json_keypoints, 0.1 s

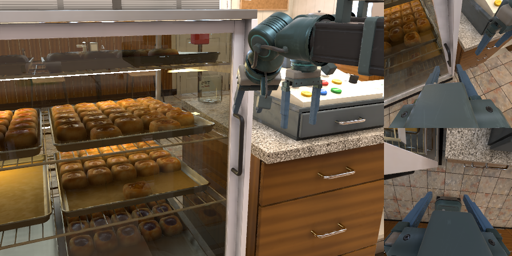R 761 60 1024, 0 0 -100, 0 -100 0, 80. L 721 241 1090, 66 -22 -72, -31 -95 0, 42. Camera 12 671 1312, 88 -36 -31, -38 -92 0
{"right": {"points": [761.2, 59.8, 1143.6, 761.1, 109.8, 1023.6, 761.1, 9.8, 1023.6]}, "left": {"points": [641.7, 267.6, 1176.8, 711.0, 211.9, 1090.4, 730.5, 271.1, 1090.4]}}

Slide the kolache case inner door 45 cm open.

{"right": {"points": [760.7, 59.7, 1114.8, 760.6, 109.7, 994.8, 760.7, 9.7, 994.8]}, "left": {"points": [640.2, 268.1, 1149.6, 711.1, 211.8, 1064.9, 730.6, 271.0, 1064.8]}}
